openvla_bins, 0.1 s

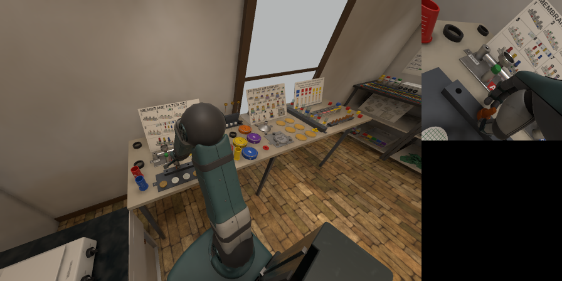R -201 147 837, 0 76 65, -50 -56 65, 25, tips 15 28 124, 23 67 125, 7 69 125. Base. Head -38 41. Camera 709, 0 -76 -65

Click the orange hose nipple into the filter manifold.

128 129 129 128 128 128 76 128 128 128 128 128 128 128 129 129 128 128 128 128 128
